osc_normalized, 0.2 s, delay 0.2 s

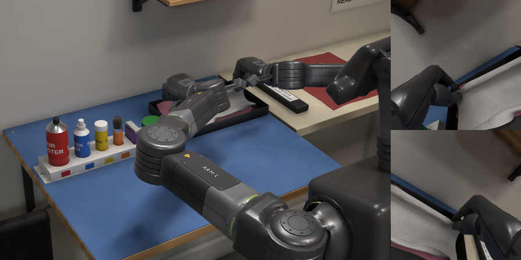R 769 -182 56, 50 7 -87, 87 -4 49, 0, tips 9 41 125, 17 51 126, 6 45 63, -10 43 56, -22 42 51. L 769 10 56, 50 -7 -87, -87 -3 -49, 0, tips 15 -39 125, 17 -53 126, 7 -45 63, -11 -43 56, -22 -42 51. Base. Camera -438 806 880, 69 -49 -53, -55 -83 5

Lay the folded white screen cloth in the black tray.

[0.024, 0.002, -0.026, 0.000, 0.000, 0.000, 1.00, 0.000, 0.000, 0.000, 0.000, 0.000, 0.000, 0.000, 0.000, 0.000, 0.000, 0.000, 0.000, 0.000, 0.000, 0.000, 0.023, 0.001, -0.026, 0.000, 0.000, 0.000, 1.00, 0.000, 0.000, 0.000, 0.000, 0.000, 0.000, 0.000, 0.000, 0.000, 0.000, 0.000, 0.000, 0.000, 0.000, 0.000, 0.000, 0.000, 0.000]
